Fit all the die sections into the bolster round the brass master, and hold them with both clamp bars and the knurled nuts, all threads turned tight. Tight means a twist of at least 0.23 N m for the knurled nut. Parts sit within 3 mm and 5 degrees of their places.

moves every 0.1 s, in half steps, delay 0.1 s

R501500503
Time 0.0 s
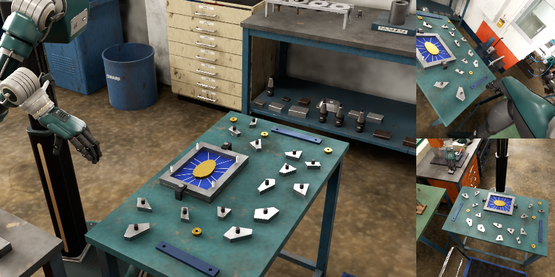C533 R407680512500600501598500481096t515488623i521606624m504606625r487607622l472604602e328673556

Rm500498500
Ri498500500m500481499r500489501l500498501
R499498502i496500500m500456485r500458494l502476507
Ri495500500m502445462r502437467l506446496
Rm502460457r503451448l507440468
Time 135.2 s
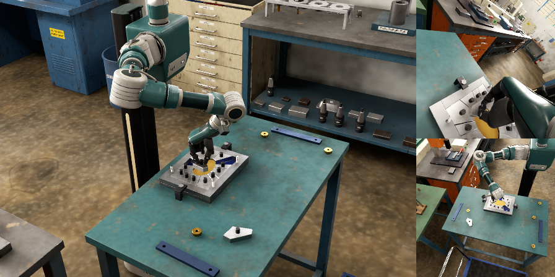C533 R485729574501600498400501503002t515534624i516557626m507545562r490542556l478542551e436656561

R460506598502440501500e511498500
R467516580502452501500
R478528549501470503500
R490534522501486503500
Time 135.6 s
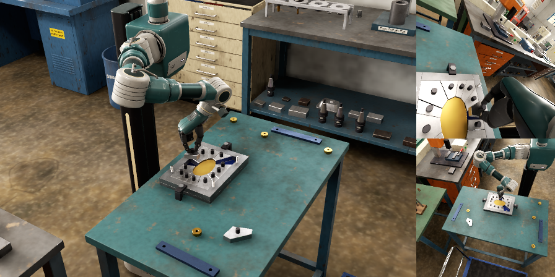C533 R477731592501600498407500464002t515534624i516557626m507545562r490542556l478542551e438656561

R498526506
R499510502500500500500
R499498504
hold
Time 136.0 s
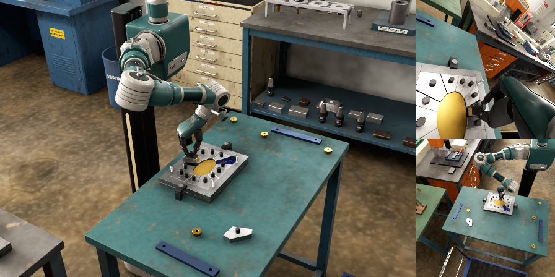C533 R477736593500600499408500461002t515534624i516557626m507545562r490542556l478542551e440658561

hold
hold
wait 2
R502500501
hold
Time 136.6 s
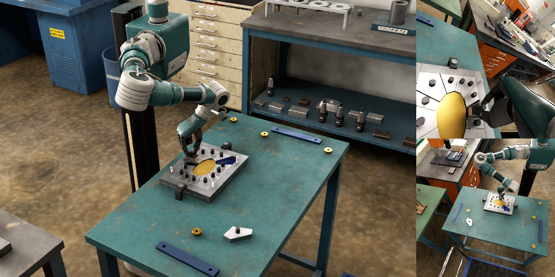C533 R477735593500600499408500461002t515534624i516557626m507545562r490542556l478542551e440658561

hold
hold
R497504501499498502500e494512500
R497508501501498503500
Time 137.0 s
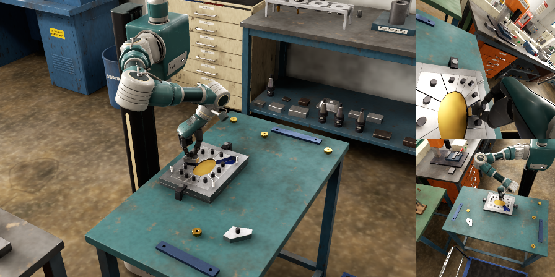C533 R477736593500600499408500461002t515534624i516557626m507545562r490542556l478542551e440658561

R497508501501498503500
R499504502
R499508504
R499506504
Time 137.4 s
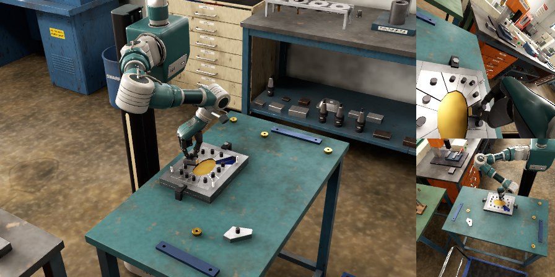C533 R477738593499600499408498460002t515534624i516557626m507545562r490542556l478542551e440661561

R497504503
R494504504
R496504505
R499506504
